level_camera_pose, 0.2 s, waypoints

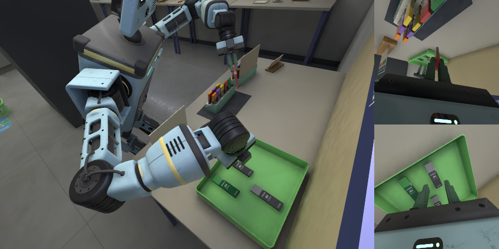R 103 488 299, 24 94 25, 78 -34 53, 38. L 156 394 694, 11 75 -66, 99 -16 -2, 8. Base. Camera 582, -10 72 69, 99 13 0
R526622325524594525578466553038 L539599423511575434599484498008 B500500500

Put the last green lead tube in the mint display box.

R519625316509599511573486566038 L533598434511581442596475484006
